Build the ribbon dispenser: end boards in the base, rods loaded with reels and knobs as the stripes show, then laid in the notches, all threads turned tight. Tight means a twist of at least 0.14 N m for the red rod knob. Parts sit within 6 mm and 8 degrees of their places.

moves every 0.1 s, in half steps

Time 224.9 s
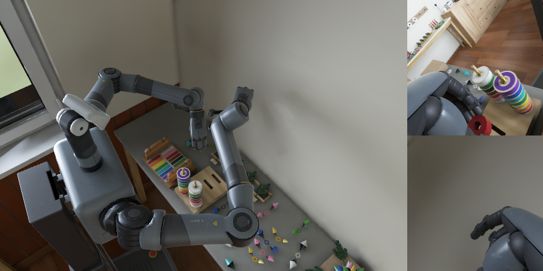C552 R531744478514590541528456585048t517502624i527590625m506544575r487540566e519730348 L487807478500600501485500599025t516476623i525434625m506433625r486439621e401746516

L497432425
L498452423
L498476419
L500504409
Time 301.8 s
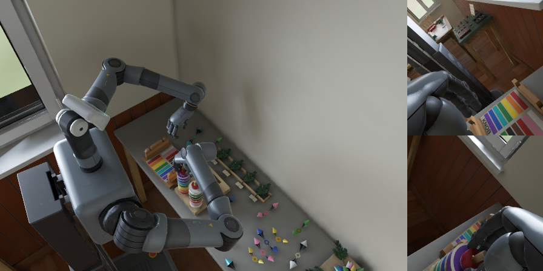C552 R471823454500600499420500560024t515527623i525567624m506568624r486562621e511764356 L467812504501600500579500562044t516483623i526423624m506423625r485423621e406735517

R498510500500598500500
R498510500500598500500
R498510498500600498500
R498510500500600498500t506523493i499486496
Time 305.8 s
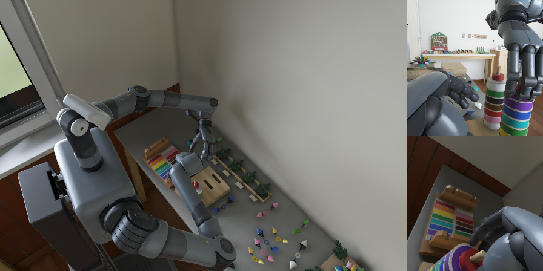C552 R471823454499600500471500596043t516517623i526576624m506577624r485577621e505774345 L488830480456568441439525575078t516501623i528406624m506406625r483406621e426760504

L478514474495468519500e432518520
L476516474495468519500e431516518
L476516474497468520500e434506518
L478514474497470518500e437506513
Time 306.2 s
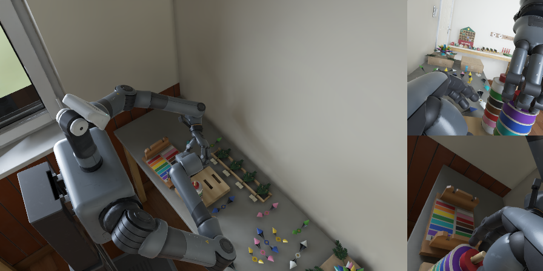C552 R471823454499600500471500596043t516517623i526576624m506577624r485577621e505774345 L483833474462560429419516557078t516501623i528406624m506406625r483406621e411763508

L476514474495470517500e438510507
L476514474495470519500e440504507
L478514474495470519500e443500505
L481512479496474516500e449504500
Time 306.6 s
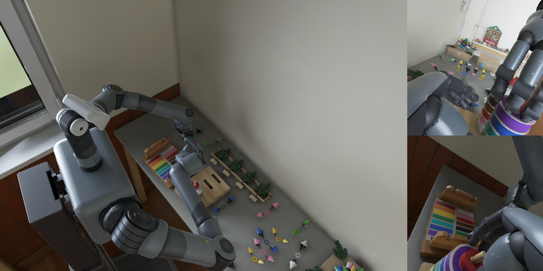C552 R471823454499600500471500596043t516517623i526576624m506577624r485577621e505774345 L478835468471552420407505537078t516501623i528406624m506406625r483406621e398764510

L484510483498480512500e462500500
L491506491499490506500e480502499
Le494500499
L500500498500500500500
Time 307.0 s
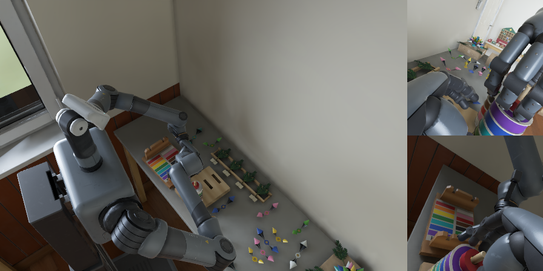C552 R471823454499600500471500596043t516517623i526576624m506577624r485577621e505774345 L476837466476550417404500528078t516501623i528406624m506406625r483406621e393764510

hold
L500500500
L500500500
L499504492
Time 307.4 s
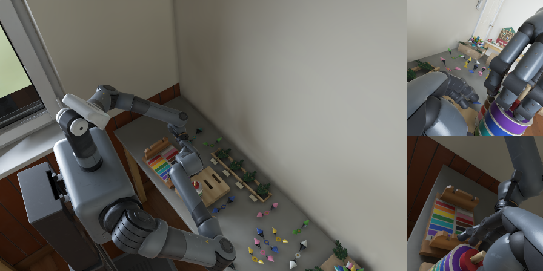C552 R471823454499600500471500596043t516517623i526576624m506577624r485577621e505774345 L476837466476550417404500528078t516501623i528406624m506406625r483406621e393764510

L496508485
L493514479
L494516475t500496500i500505500m500503500r500503500
L492516472t500494500i499507500m500505500r500505500
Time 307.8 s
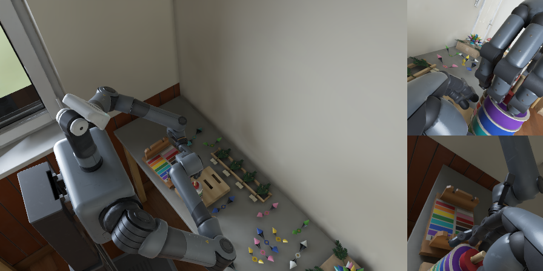C552 R471823454499600500471500596043t516517623i526576624m506577624r485577621e505774345 L475840461476550417404500528074t516499623i528409624m506407625r483408621e393766509

L492516471i499507500m500505500
L494516475t500494500i499507500m500505500r500505500
L495512481t500495500i499506500m500505500r500505500
L498506490t500495500i499506500m500505500r500505500
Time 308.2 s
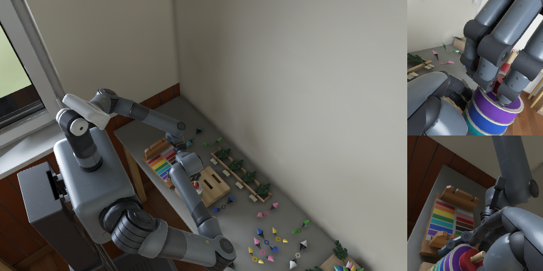C552 R471823454499600500471500596043t516517623i526576624m506577624r485577621e505774345 L474843456476550417404500528060t516492623i527417624m506414625r484414621e392768508

Lt500495500i499506500m500505500r500505500
Lt501500500i499505500m500505500r500505500
Li500500501m500505500r500505500
Li500499500m500505500r500505500
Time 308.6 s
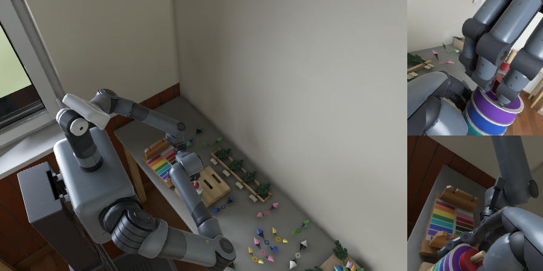C552 R471823454499600500471500596043t516517623i526576624m506577624r485577621e505774345 L474843456476550417404500528057t517493623i527419625m506419625r484420621e392768508

Lt500498500i500501500m500500499r500506500
Lt500482499i499510499m500503499
Lt502466494i499518497m500508498
Lt504457489i498524495m500513498
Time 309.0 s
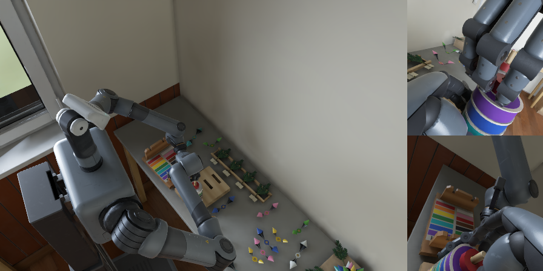C552 R471823454499600500471500596043t516517623i526576624m506577624r485577621e505774345 L474843456476550417404500528052t516489623i527421625m506419624r485424621e392768508

Lr500506499
Lt504458489i498526494m500516497r500507499
hold
L500506500i498526494
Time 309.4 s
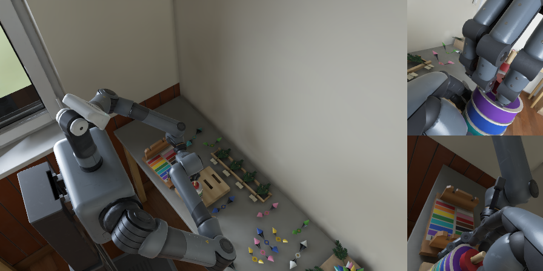C552 R471823454499600500471500596043t516517623i526576624m506577624r485577621e505774345 L474843456476550417404500528052t516488624i526421625m506419625r485426621e392768508

L498510500
L498512500
hold
L498512500
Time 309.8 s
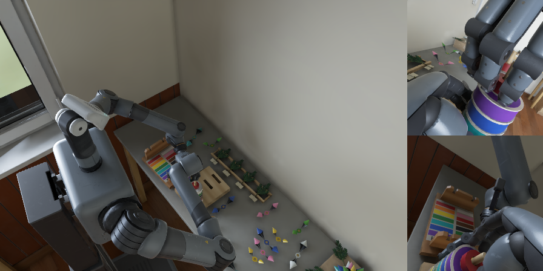C552 R471823454499600500471500596043t516517623i526576624m506577624r485577621e505774345 L474843456476550417404501528052t517489624i526421625m506420625r485427621e392769508

L498514500
hold
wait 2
R504502503t500505500i500496500m500495500r500495500 L496514499
R506502501
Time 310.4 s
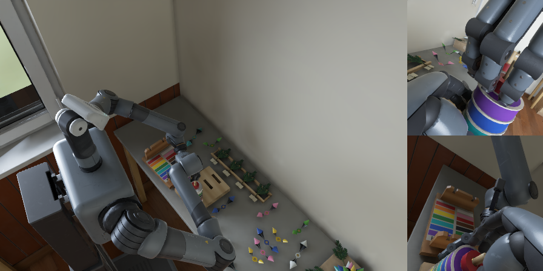C552 R471823454499600500471500596041t517518623i526575624m506576624r485576621e505774345 L474843456476550417404501528052t518489624i526421625m506420624r485427621e393769507

Ri500496500r500495500
Rt500503500i500496500m500495500r500495500
Rt500503500i500496500r500495500
Ri500496500m500495500r500495500 Lt501457488m500514497r500504499
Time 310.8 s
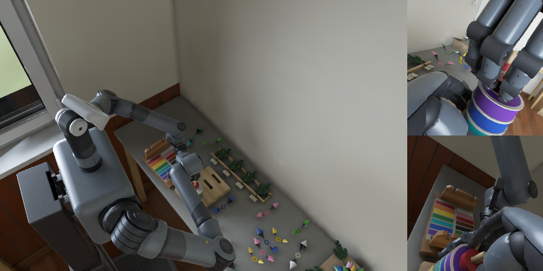C552 R472823454499600500471500596031t517523623i526570624m506570624r485569621e505774345 L474843456476550417404501528052t518489624i526421625m506420624r485427621e393769507

R502502502500508500500t500503500i500496500m500495500r500495500
R502502502500518500500t500503500i500496500m500501500r500495500
R502500500500526500500t501500500i500501500m500499500 Lt503457488i498525494r500505499
R502500500500532500500t501512497i500494498m500496498
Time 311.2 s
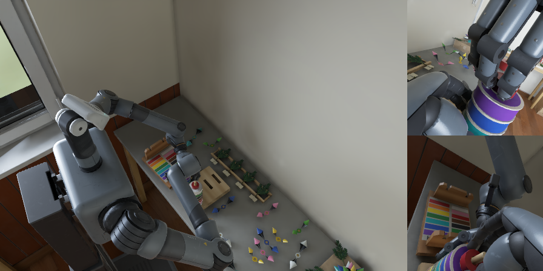C552 R472823454499600500483500599028t516524623i525567625m506569625r486563621e502777344 L474843456476550417404501528052t518489624i526421625m506420624r485428620e393769507

R500502502500534500500t503523493i499488496m500491497
R500502502500534500500t503527491i499485495m500491497
R502500502500532500500t504527491i499484495m500490497r500499500
R502500502500532500500
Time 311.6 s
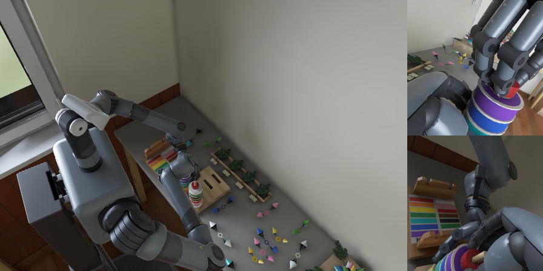C552 R472823454499600500509500600024t515527622i525566624m506568624r486563621e497783344 L474843456476550417404501528052t519489624i526421625m506420624r485428620e393769507

R502500500500534500500t506528490i499483495m500488496r500499500
R502500500500534500500t507530490e478520509 L496516499
R500500502500534500500t507530489i499483494
R500500502498532500500t508530489
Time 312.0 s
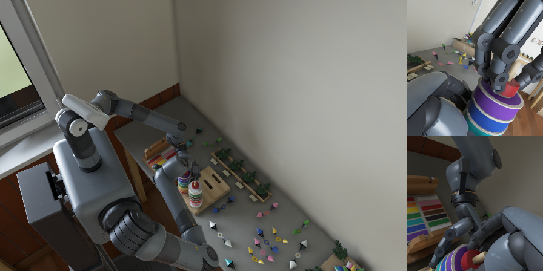C552 R472823454499600501534500594023t513527623i525566624m506568625r486562621e491788345 L474843456476550417404501528052t519489624i526421625m506420624r485428620e393769507

R502500502498524500500
R502502502500516500500
R502500500500514500500
R502500500500500500500
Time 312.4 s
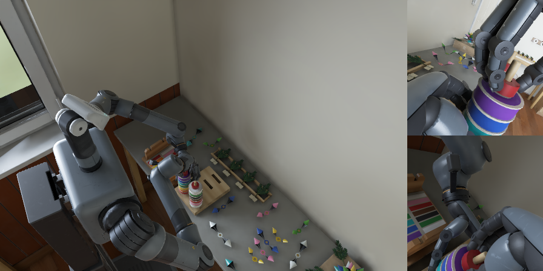C552 R471823454499600500547500588023t513527623i525566624m506568625r486562621e488791347 L474843456476550417404501528052t519489624i526421625m506420624r485428620e393769507

Rt510530489m500487495
hold
hold
hold
Rt509526491i499485495m500489496 L498508500
